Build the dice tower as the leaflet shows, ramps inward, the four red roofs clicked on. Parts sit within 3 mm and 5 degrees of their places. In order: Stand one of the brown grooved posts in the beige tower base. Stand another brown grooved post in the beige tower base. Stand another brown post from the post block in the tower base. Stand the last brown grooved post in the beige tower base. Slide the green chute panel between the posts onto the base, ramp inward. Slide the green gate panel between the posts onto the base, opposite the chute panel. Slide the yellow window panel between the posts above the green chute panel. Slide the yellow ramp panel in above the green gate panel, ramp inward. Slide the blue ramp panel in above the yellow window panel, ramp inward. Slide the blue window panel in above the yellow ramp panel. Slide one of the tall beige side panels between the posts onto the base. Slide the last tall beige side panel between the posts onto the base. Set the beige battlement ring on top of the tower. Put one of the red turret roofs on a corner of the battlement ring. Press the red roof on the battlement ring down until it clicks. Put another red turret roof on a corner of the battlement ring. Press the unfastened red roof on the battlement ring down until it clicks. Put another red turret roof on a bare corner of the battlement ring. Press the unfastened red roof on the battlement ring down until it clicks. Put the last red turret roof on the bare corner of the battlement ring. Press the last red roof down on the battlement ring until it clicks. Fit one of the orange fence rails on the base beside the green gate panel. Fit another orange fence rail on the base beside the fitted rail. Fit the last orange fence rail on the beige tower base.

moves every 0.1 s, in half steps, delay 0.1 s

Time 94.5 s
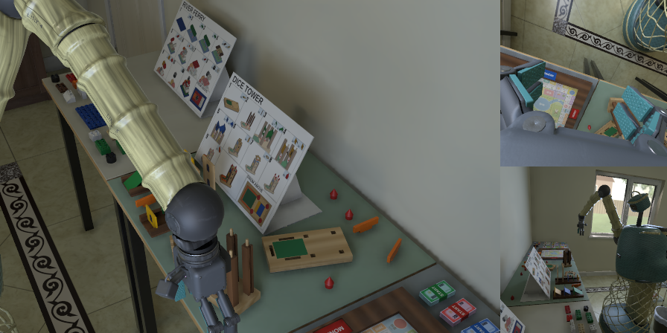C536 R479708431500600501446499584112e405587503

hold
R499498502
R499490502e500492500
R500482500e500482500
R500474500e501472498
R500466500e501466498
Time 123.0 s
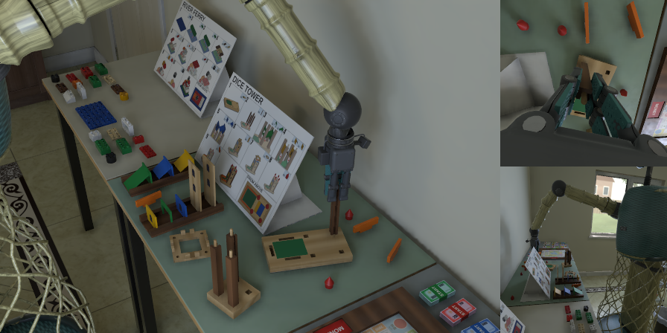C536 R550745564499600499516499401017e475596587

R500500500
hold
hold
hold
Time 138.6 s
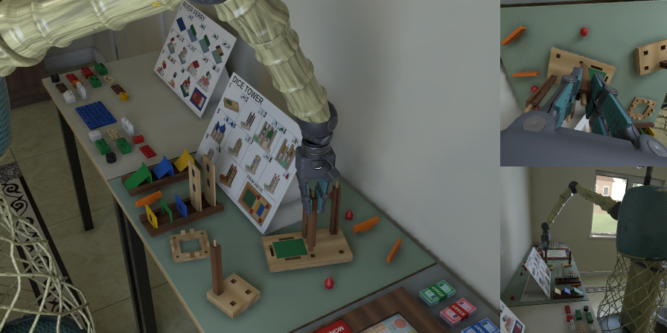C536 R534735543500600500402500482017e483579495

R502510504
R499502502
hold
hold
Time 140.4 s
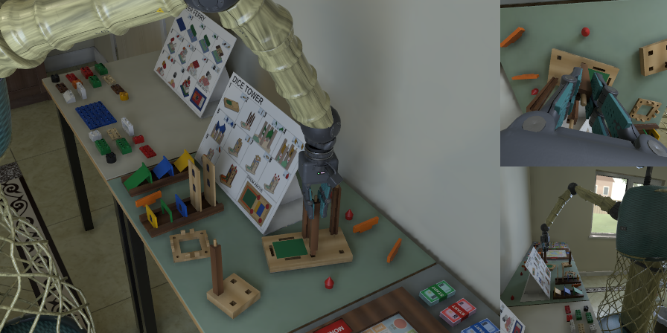C536 R535738543499600501401499484017e484582495

hold
R499500502
R499506502502500501500
R499510502
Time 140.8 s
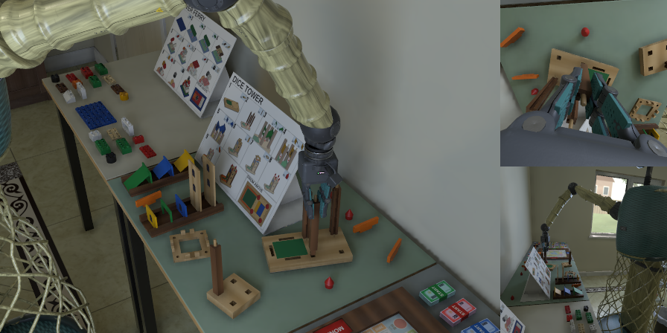C536 R535738543499600501401499484017e484582495

R499510502
R499508502
R499510502
R499514502
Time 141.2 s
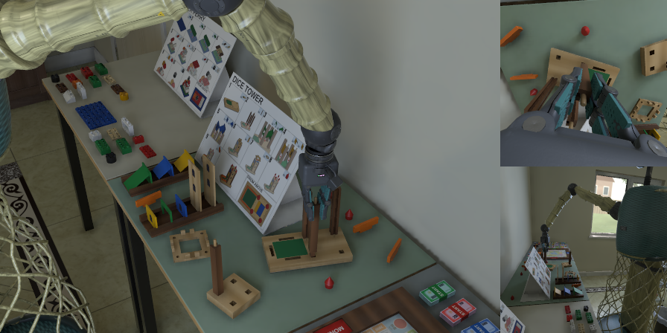C536 R535740543499600501401499484017e485584495

R500520500
R503502500
R500500497
hold
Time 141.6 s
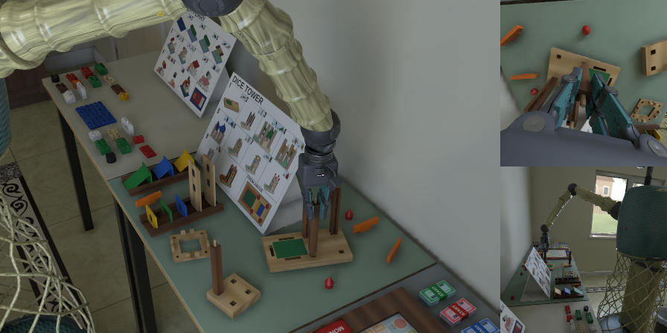C536 R535740543499600501401499484018e485584495

hold
hold
hold
hold
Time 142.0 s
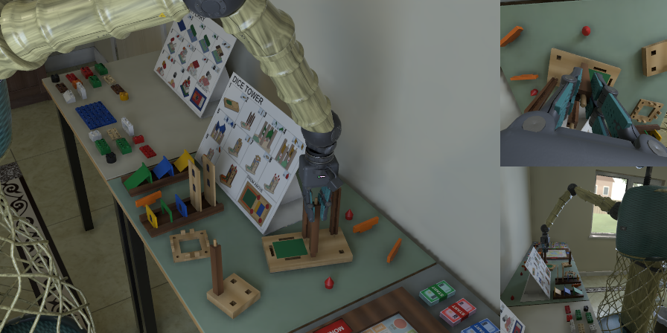C536 R536740543499600502401499484017e485584495

R497502500
R498508499
R498512499
R498518499
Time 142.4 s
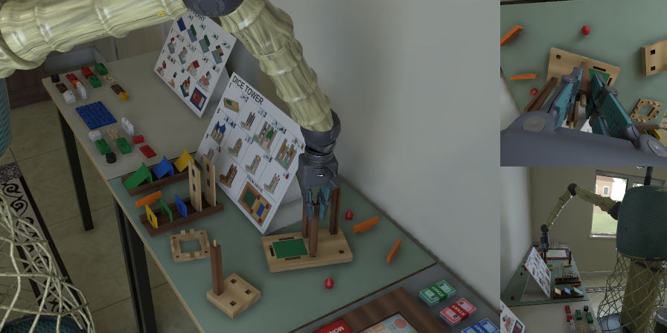C536 R535740543499600501401499483017e485584495

R498522499
R500500500
R500486500
R497488500
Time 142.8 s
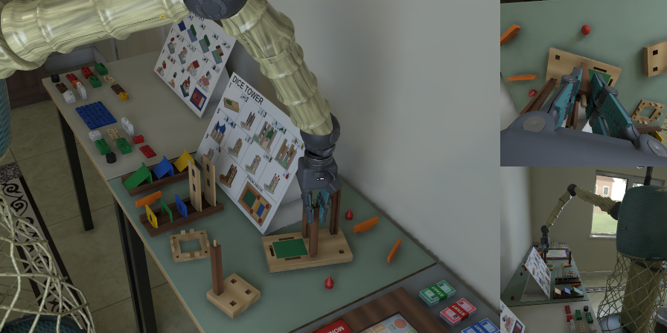C536 R536742543499600502401499484018e485585495

hold
hold
hold
R497488500
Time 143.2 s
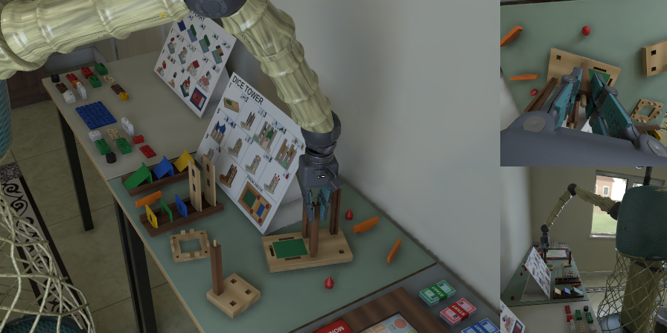C536 R536740543499600502401499484017e485584495

R496480499
R498486499
R500498497
hold
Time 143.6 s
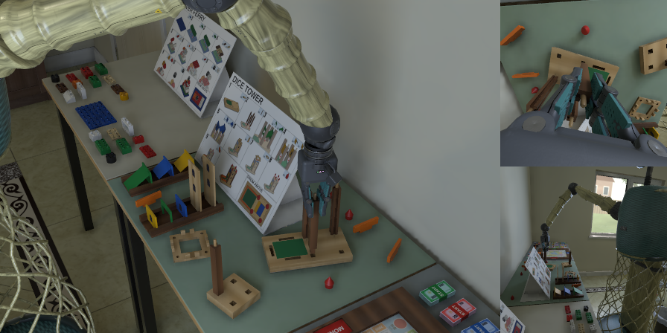C536 R535737543499600501401499483017e484583494

hold
hold
R497500500
hold
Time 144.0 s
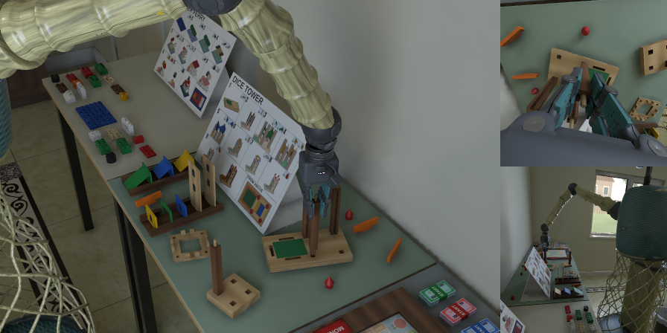C536 R535738543499600501401499484017e484583494

R500506500
R501508498503500500500
R498508499
R497506500
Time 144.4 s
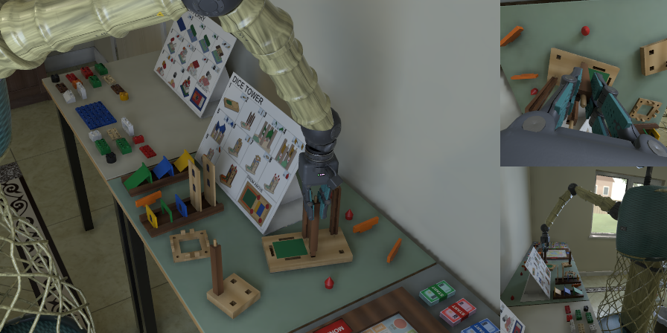C536 R535739543499600502401499484017e485584493

R499508502
R499508502
R499508502
R499508502
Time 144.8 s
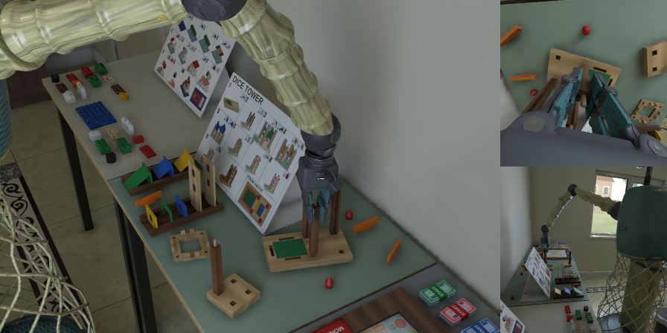C536 R535741543499600503401500484017e485586493

R497510500
R497510500
R499508502
R499506502
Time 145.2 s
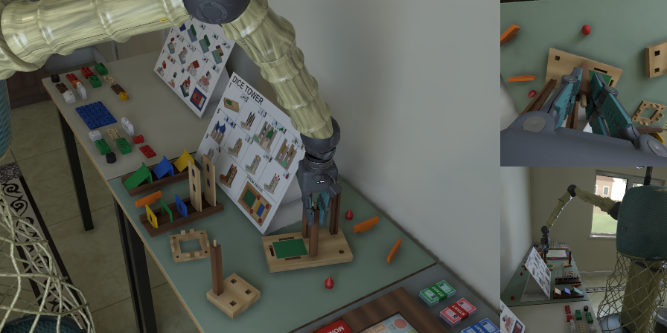C536 R535744543499600503401500484017e486587494

hold
hold
hold
hold
R497502500500500500517
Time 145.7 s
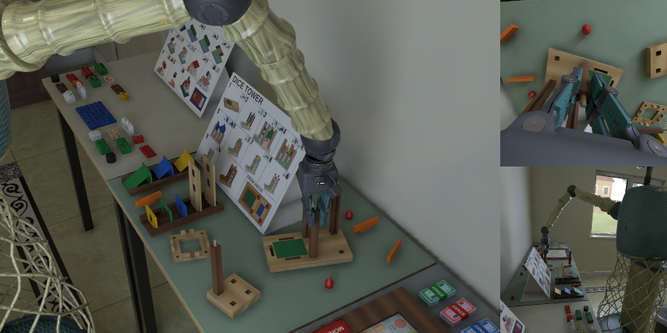C536 R535745543499600503401500484017e486588495

hold
hold
R500498500
R500486500
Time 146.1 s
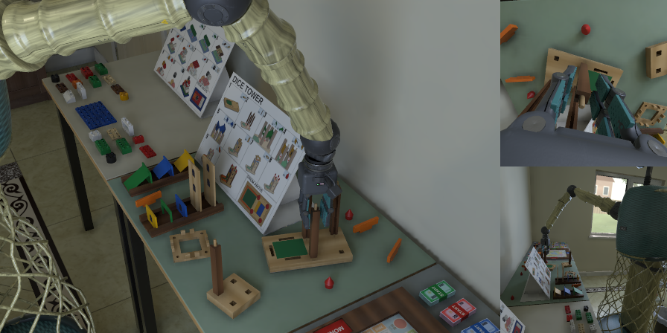C536 R535745543499600503401499484035e486588495

R499466502
R499446502
R497436500
R490440497499498502500
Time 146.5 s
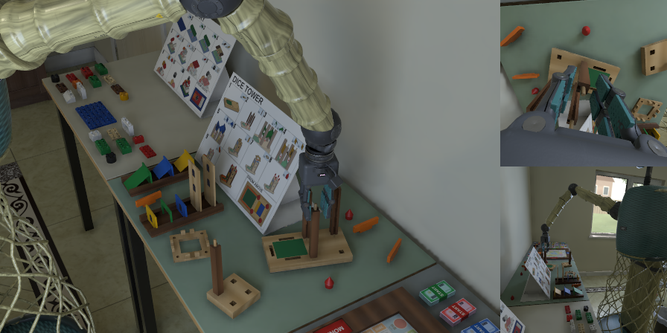C536 R536739543499600503401500484035e484584492

R476452489499496502500
R460464480500492500500
R441474472498486499500
R425482464497478500500
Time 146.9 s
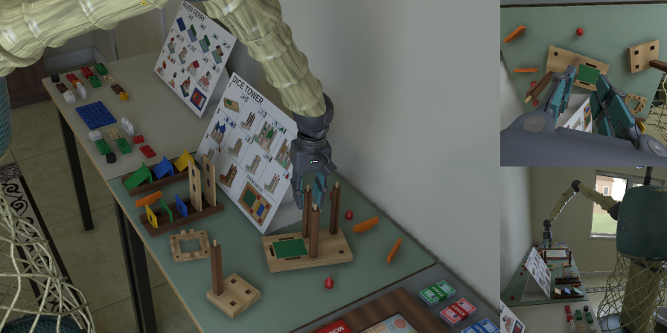C536 R529727539499600503402500479035e479575487

R412488460497474500500
R403494453500470500500
R396498448500466500500
R398502450497464500500
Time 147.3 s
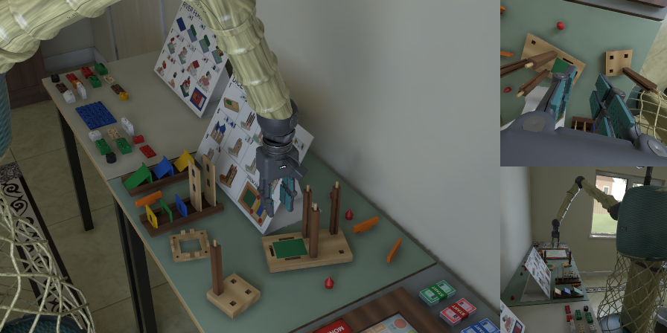C536 R509725530500600502409501458035e472565481

R403506453497466500500
R412508460497472500500
R422510465497476500500
R434510469499480502500
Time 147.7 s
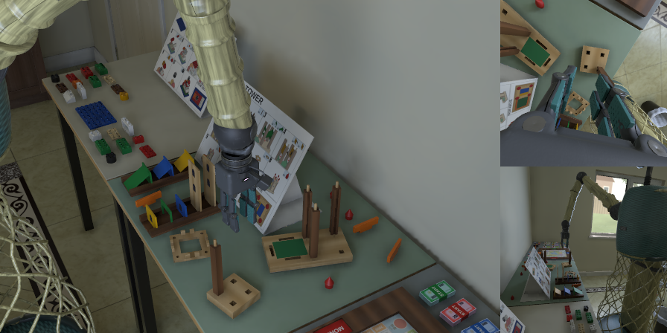C536 R489727520500600501421501438035e467556485

R447512474499486502500
R458514479499490502500
R469514487500492500500e507510498
R482512491
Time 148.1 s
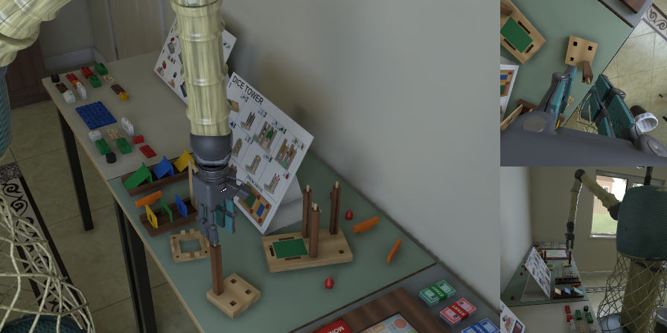C536 R479729515500600500428500431035e468553494

R494506495500498500500
hold
hold
hold
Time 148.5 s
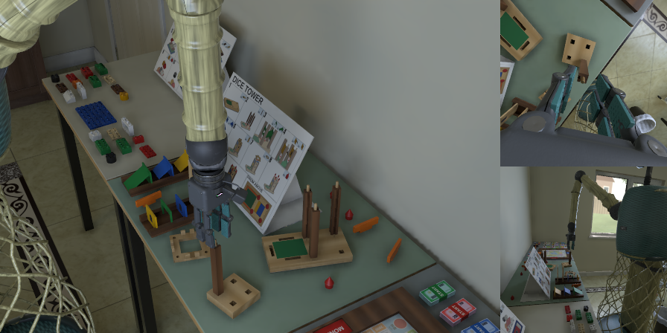C536 R477731513500600501430500429035e469555491

R497498500
R498504499
R500530500
R500556503
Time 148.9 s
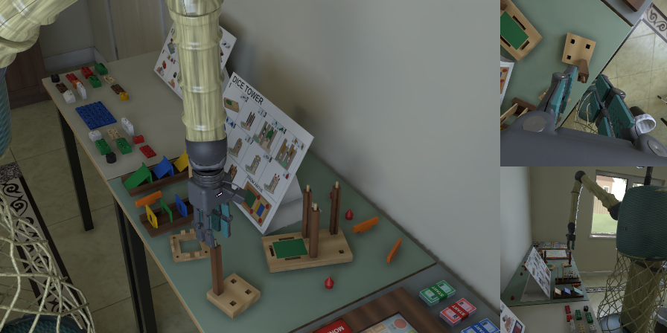C536 R477732513500600500430500429035e469555491

R500564500
R500554500
R499530502
hold
